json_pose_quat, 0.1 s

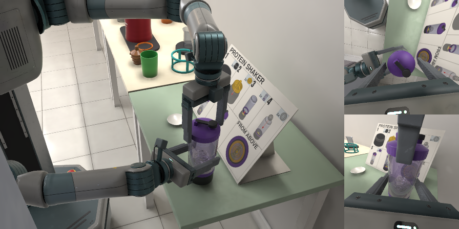R 692 288 98, 7 95 -30, 100 -7 0, 85. L 691 281 199, 0 0 -100, 18 98 0, 112. Base. Camera 1112 -312 820, -53 58 -62, 74 67 -1
{"right": {"position": [0.692, 0.288, 0.098], "rotation": [0.403, -0.590, -0.548, -0.434], "gripper": 0.085}, "left": {"position": [0.691, 0.281, 0.199], "rotation": [0.001, 0.089, 0.996, 0.000], "gripper": 0.112}, "base": [0.000, 0.000, 0.000]}

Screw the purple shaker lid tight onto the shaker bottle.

{"right": {"position": [0.692, 0.288, 0.097], "rotation": [0.404, -0.591, -0.548, -0.433], "gripper": 0.112}, "left": {"position": [0.691, 0.281, 0.200], "rotation": [0.001, 0.093, 0.996, 0.000]}}
